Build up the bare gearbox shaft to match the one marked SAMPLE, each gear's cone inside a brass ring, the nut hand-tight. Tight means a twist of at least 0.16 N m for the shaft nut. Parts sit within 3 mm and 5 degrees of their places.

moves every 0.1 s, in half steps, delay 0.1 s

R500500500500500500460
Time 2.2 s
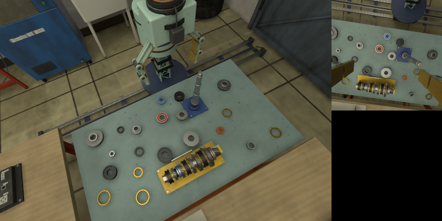C563 R496617349500600500589500545176e483464444

R496506498502500500460
R488516497504500502460
R482540495508502503460
R482568495513504507460
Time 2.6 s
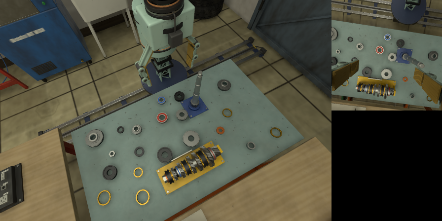C563 R493623348498600505590499544134e483466439

R481590493517502509460
R480600496519502511460
R478600496517504511473
R480600496519504511500
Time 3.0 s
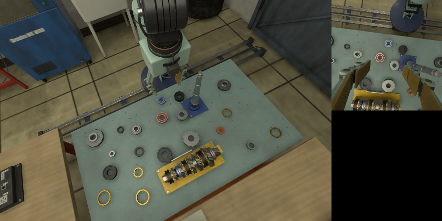C563 R489645347492598519591499542086e485479419

R480600496519502511500
R480602496519502511500
R480600498517502509500
R480600496517502509500
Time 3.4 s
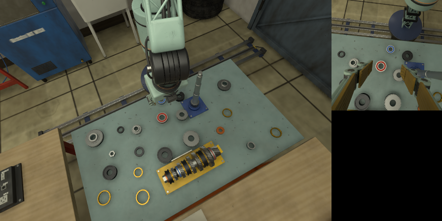C563 R484667346486593535592499540086e487498397

R480600496517502509500
R480602496517504509500
R480598496515504509500
R484592495511502507500
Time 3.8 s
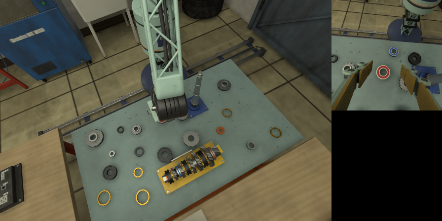C563 R480686345482587547593499537086e488521379

R490574499506500504500
R494552500
R498530500
hold
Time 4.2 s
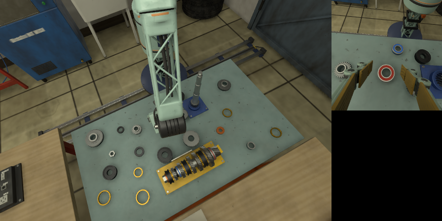C563 R479699345481584550593499537086e488532372

hold
hold
hold
R500516504
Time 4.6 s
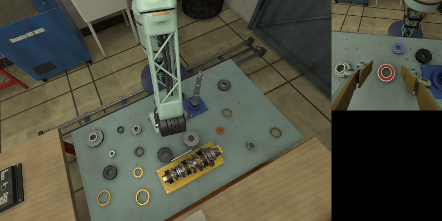C563 R479699345481585549593500537086e488531372

R501530510
R501542510
R501544508
R500542504
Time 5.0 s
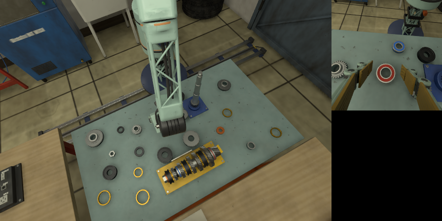C563 R479708347480585549593500537086e489537370

R500532502
R500520500
R500516500
hold
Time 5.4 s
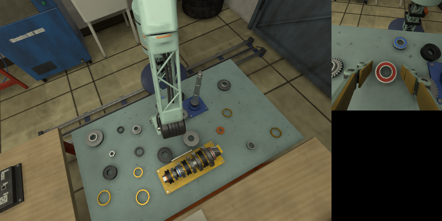C563 R479713347480585549593500537086e489541367

hold
R500498500500500500468
hold
hold
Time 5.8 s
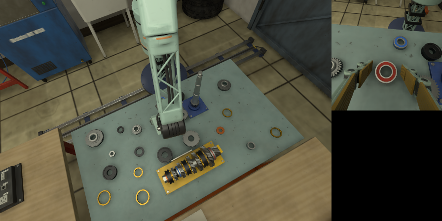C563 R479713347480585549593500537081e489541367

hold
hold
hold
hold
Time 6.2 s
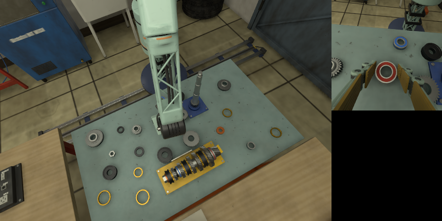C563 R479713347480585549593500537064e489541367

hold
R500478500
R502450500
R506418504
R513400507
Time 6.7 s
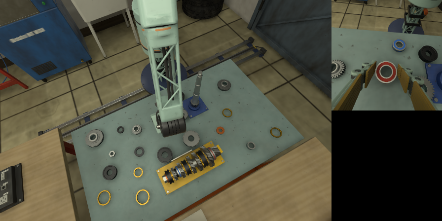C563 R480703347481585548593500538064e489533372

R521392512502500502500
R531394516
R540398519
R544400521504500500500
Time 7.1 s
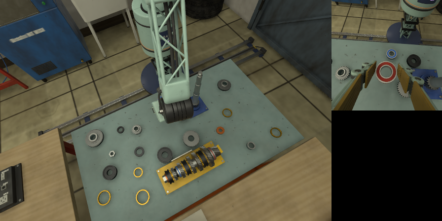C563 R487677351480586547592501538064e492515383

R542400521
R540398521
R538396519506500500500
R538396519
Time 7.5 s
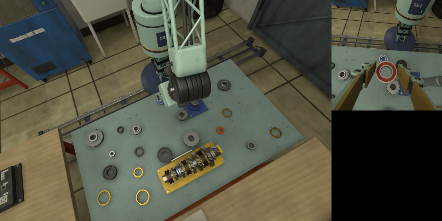C563 R494658355480586547592501539064e496501396

R536398519504500500500
R536398521
R550406522
R566420521
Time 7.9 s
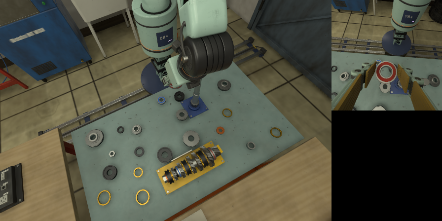C563 R503636360480586547592500539064e499489409

R584446522
R594470521
R585492516504504500500
R565508513
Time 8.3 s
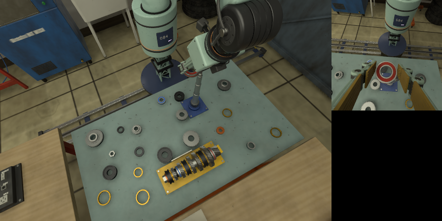C563 R523628365478585548592502538064e508487414

R539518507
R522520502
R510514499
hold
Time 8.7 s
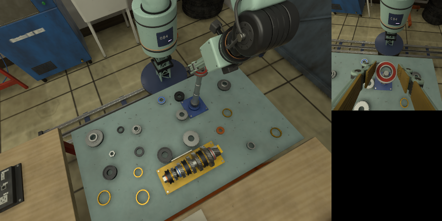C563 R527632366480585549593500538064e511489412

R500498500
hold
R500502500
R500516500
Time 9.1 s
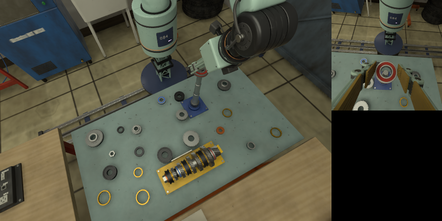C563 R527633366480585549593500537064e511489413

R500534502
R500554502
R500568500
R500574500
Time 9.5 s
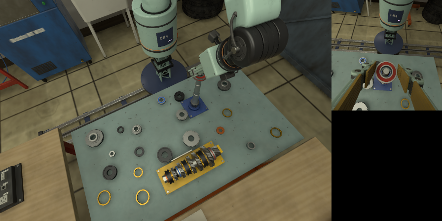C563 R527646366480584550593500537064e513494407

R500574498
R500574498
R500572500
R500570500
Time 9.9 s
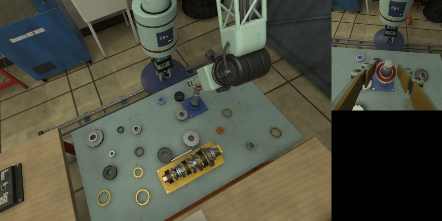C563 R527660366480584550593500537064e516503399

R500568500
R500556500
R500544500
R500534500
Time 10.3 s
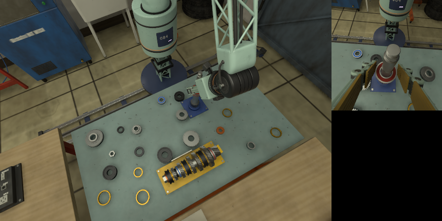C563 R527674366480584550593500537064e518510394

R500532500
R500538500
R500548500
R500562500
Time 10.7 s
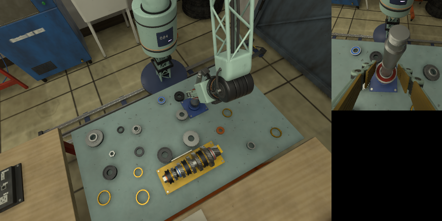C563 R527682366480585549593500537064e519516390

R500568500
R500560500
R500546500
R500530500
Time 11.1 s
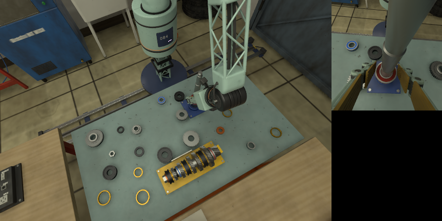C563 R527696366480584550593500537064e522525384

R500520500
R500510500
hold
hold
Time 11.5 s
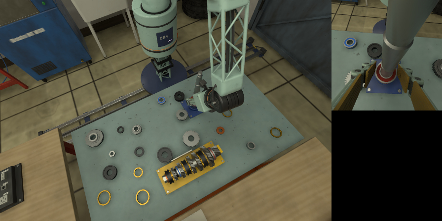C563 R527698366480585549593500537064e522527383

R500502500500500500523
hold
hold
hold
hold
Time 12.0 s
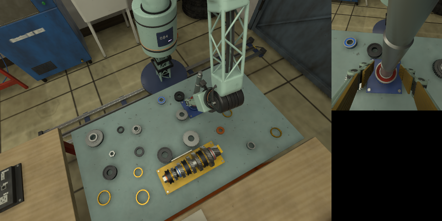C563 R527699366480585549593500537087e522527383

hold
R500498496
R504494480
R505488460
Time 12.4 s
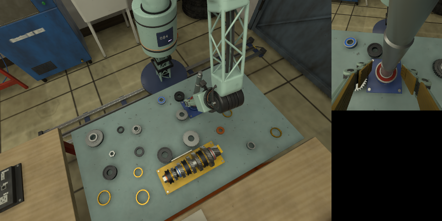C563 R528698363480585549593500537088e522527383

R493484436500502500500
R474484420500504500486
R451488415500504500500
R434496423500504500500
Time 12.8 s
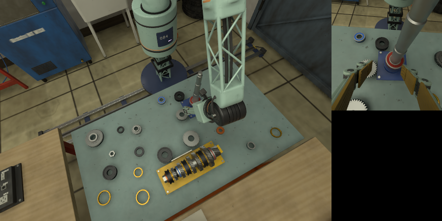C563 R521694346481585550594500535078e516532378

R421500432
R415502436
R411502443
R410506447
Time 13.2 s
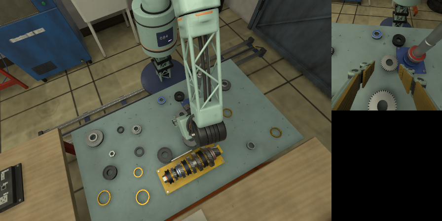C563 R504695334483584551594499534073e503538371

R410506447498496502500
R410506447
R410506447
R410506445
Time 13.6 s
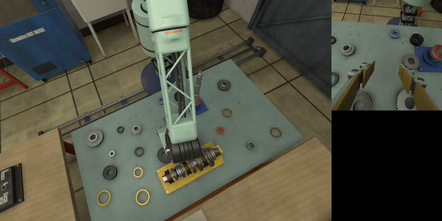C563 R482696320482584551594499535073e490545366

R412506445498496502500
R410506445
R410504445
R412506445
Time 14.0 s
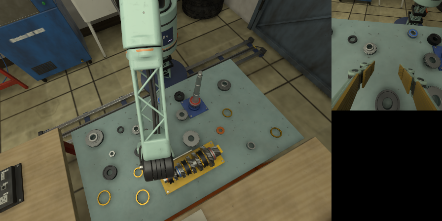C563 R463696308482584551593498536073e478554361

R416508448
R424514456496496502500
R446522470
R469524482
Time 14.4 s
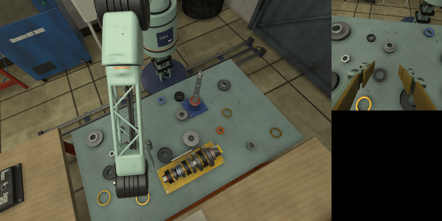C563 R449700299482585550593498536073e468565358

R487516491
hold
R502498500498498502500
hold
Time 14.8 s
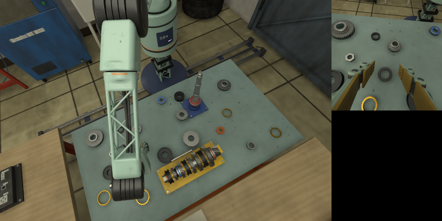C563 R448701298481585549593499537073e468567357

hold
R500500500
R500512500
R500532500
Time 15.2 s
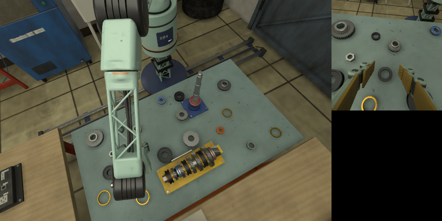C563 R448703298480585549593500537073e468567357

R500546500
R500548500
R498540500
R500528500
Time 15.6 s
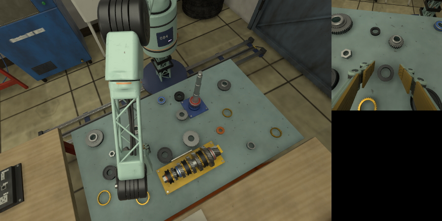C563 R448712298480585550593500537073e468575355

R500518502
hold
hold
hold
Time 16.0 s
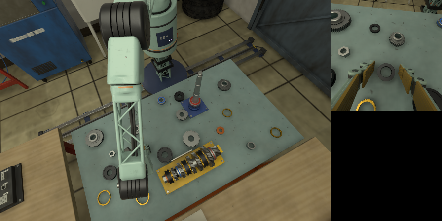C563 R448714299480585549593500537073e468576355

R500500500500500500468
hold
hold
hold
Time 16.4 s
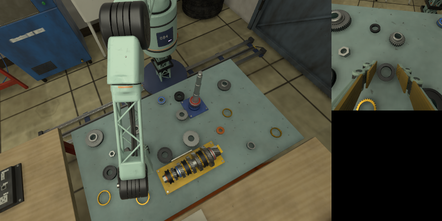C563 R448714299480585549593500537053e468576355

hold
hold
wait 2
R502478500
R504452504
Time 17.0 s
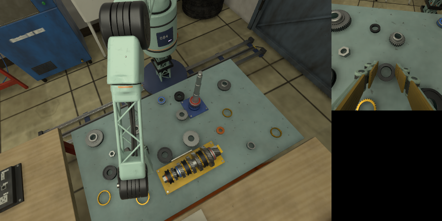C563 R448713299480585549593500537052e468574355

R513424511
R523410518
R538408529
R549416538
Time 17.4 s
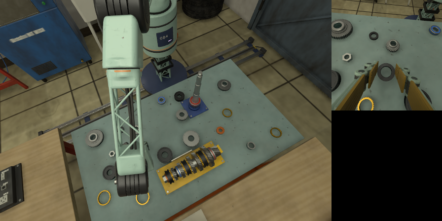C563 R453694303480586548593501538052e471556360

R558426548
R564430551
R566432553
R566434553
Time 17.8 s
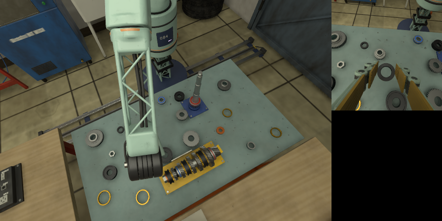C563 R465681312479586547592501538052e480537369

R564432553
R564430551
R562428549
R562428549
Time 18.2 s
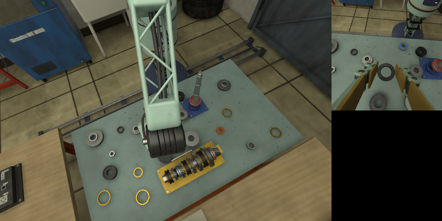C563 R479666324479586547592501538052e488520379

R562426549
R564426547
R562426547
R564428547
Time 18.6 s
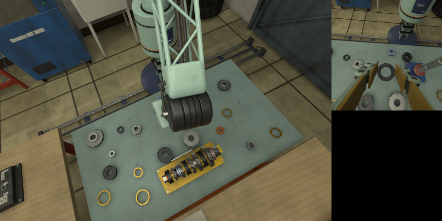C563 R494648336480586547592501538052e495507391

R566432551
R568438553504502500500
R571446559
R573454563
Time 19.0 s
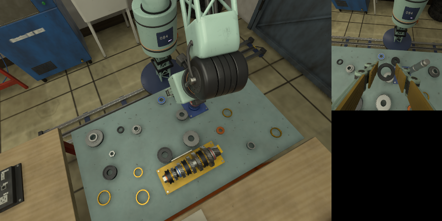C563 R508634348479586547593501538052e502495403

R573468567
R571480565
R560494554
R545504541
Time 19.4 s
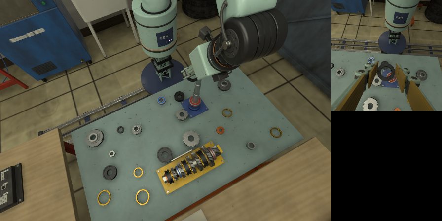C563 R522630361479585548593502538052e509489412

R528514524
R515518513
R506512504
hold
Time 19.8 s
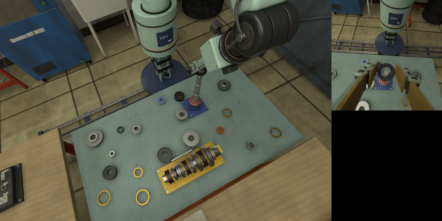C563 R527633366480585549593501537052e511490412

hold
hold
R500518500
R500536500
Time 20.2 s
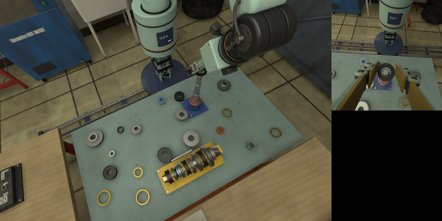C563 R527634366480585549593500537052e511490412

R500556500
R500566500
R500570500
R500570500
